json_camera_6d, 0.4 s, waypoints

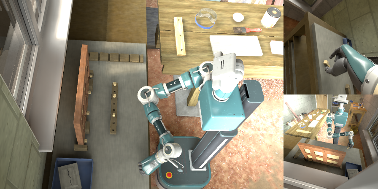R 15 385 1588, -35 22 91, -69 60 -42, 20, tips 15 23 125, 15 72 126, 6 44 74, -10 40 66, -21 39 60. Base. Camera 1615, 10 -49 -86
{"arm": {"position": [0.015, 0.385, 1.588], "rotation": [0.634, 0.771, 0.057, -0.687, 0.596, -0.416], "gripper": 0.020, "thumb": [0.015, 0.023, 0.125], "index": [0.015, 0.072, 0.126], "middle": [0.006, 0.044, 0.074], "ring": [-0.010, 0.040, 0.066], "little": [-0.021, 0.039, 0.060]}, "base": [0.000, 0.000, 0.000]}

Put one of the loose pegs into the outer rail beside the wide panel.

{"arm": {"position": [0.014, 0.392, 1.601], "rotation": [0.629, 0.775, 0.052, -0.693, 0.591, -0.413], "gripper": 0.009, "thumb": [0.015, 0.030, 0.125], "index": [0.015, 0.062, 0.126], "middle": [0.006, 0.043, 0.074], "ring": [-0.010, 0.040, 0.066], "little": [-0.021, 0.039, 0.060]}, "base": [0.000, 0.000, 0.000]}
